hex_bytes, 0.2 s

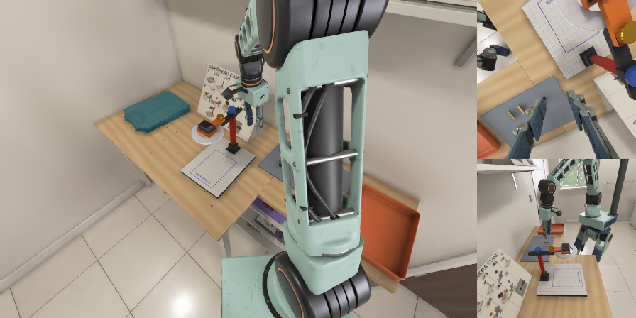R 61 471 555, 12 99 8, -59 0 81, 42. Base. Camera 752, 0 78 63, 100 0 0

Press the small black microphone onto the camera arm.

6AA6F99C481E7908E0B23800800800
